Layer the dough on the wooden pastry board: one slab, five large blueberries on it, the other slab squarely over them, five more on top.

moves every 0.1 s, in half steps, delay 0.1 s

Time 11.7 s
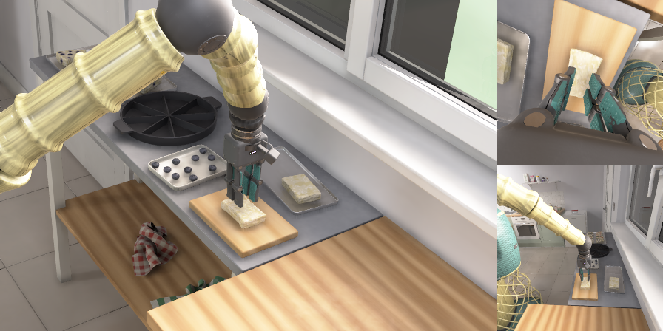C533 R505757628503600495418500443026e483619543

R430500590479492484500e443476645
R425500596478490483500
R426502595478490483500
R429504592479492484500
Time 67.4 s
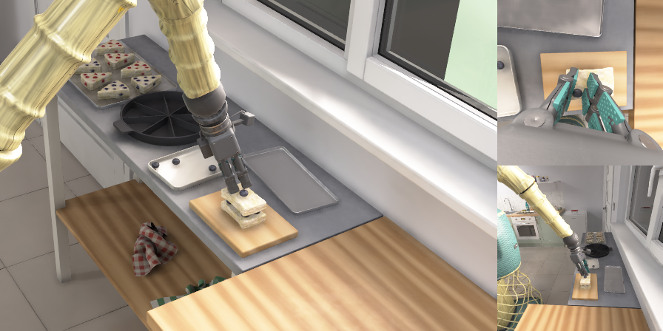C533 R505751627534594510527500404019e463601554

hold
hold
R500498500500500500506
hold
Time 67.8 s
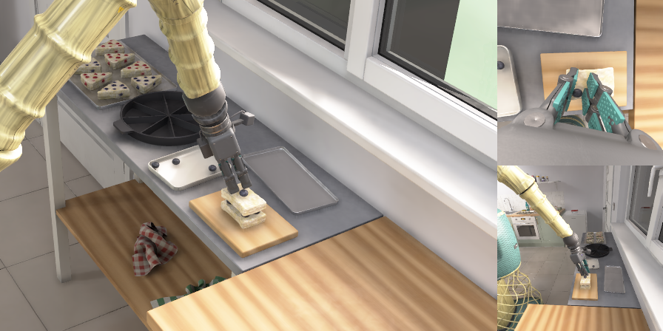C533 R505751627534594510527500404019e463601554

hold
R499500501
R499498501
R499486501
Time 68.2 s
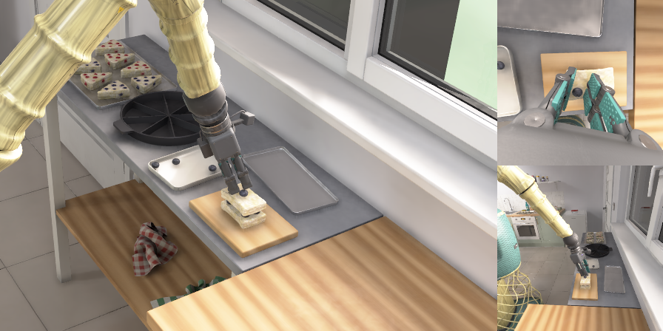C533 R505751627533594510527500404025e463601554

R495474506500498500500
R483472525499492499500
R467478549500486500500
R450488574501480499500
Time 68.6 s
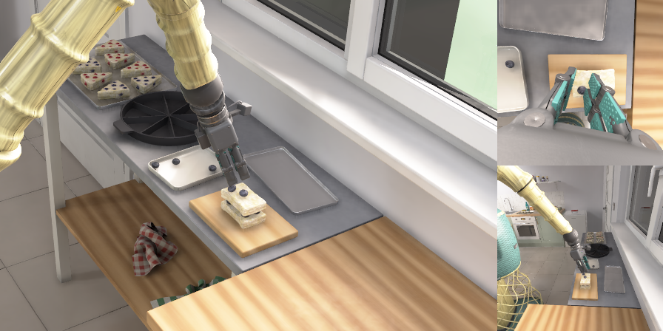C533 R500746635533594512534500406025e461600553

R440498588501474499500e490508547
R436502596500472500500e496514550
R437506594500472500500e496516555
R437520594501472499500e494522567
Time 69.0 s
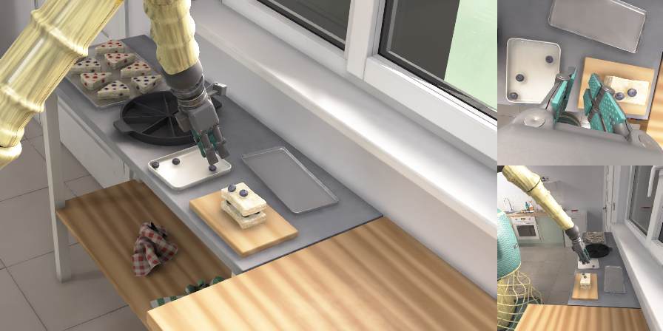C533 R488746653531593518551499414025e459602565

R433536596503472500500e493530580
R436550596503472500500e491536588
R441558587503474500500e489542587
R454554566503480500500e490538571
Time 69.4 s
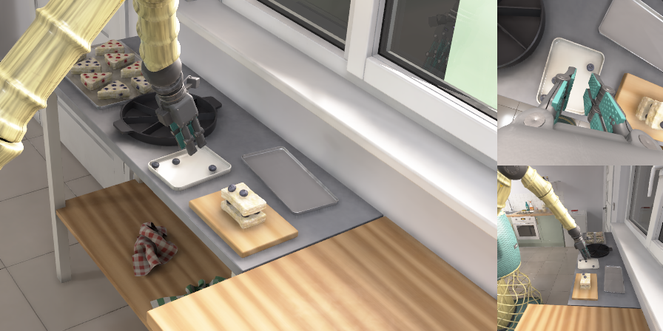C533 R475756673528593524567499426025e457610584

R469542544503488500500
R486526519500494500500
R496512504
hold
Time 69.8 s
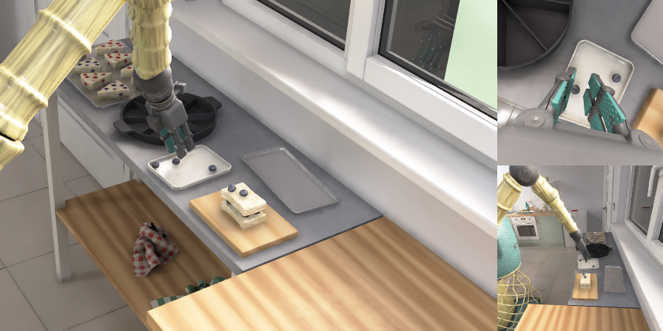C533 R470763679526593526571499430025e455614592

R500500500
hold
hold
R501506501
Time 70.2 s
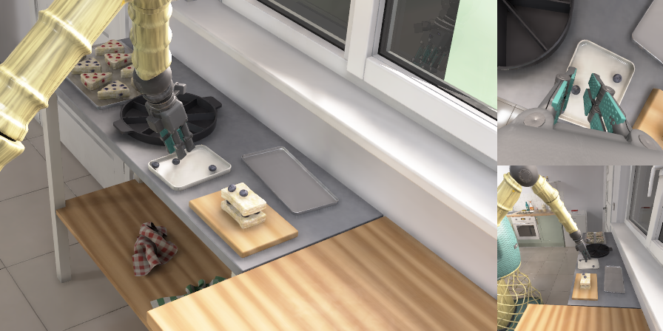C533 R470763679526593526571500430025e455614592

R501514501
R499522501
R499524501
R499518501
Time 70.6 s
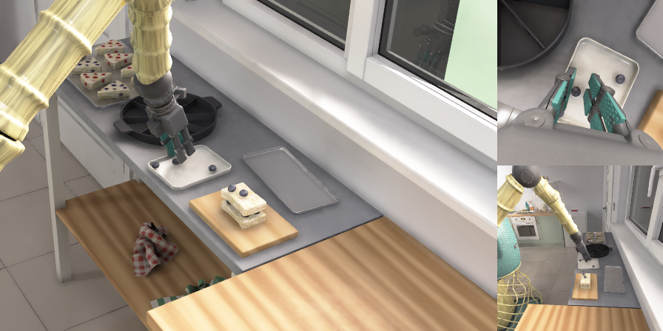C533 R471767680526593526571500430025e455616595

R499508499503500500494
R499502499
R500500500500500500500
hold
